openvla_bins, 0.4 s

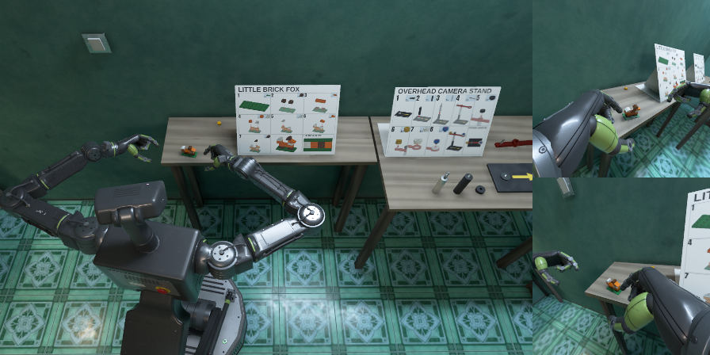R -238 -67 1511, -76 33 56, -10 -91 40, 36, tips 15 12 124, 15 82 125, 6 43 74, -10 40 66, -21 40 59. L -457 -102 1523, 77 45 46, -30 88 -37, 36, tips 15 -11 125, 15 -82 126, 6 -44 74, -10 -41 66, -22 -39 60. Base. Camera 2108, 0 -55 -84

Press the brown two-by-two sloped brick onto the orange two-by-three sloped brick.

done
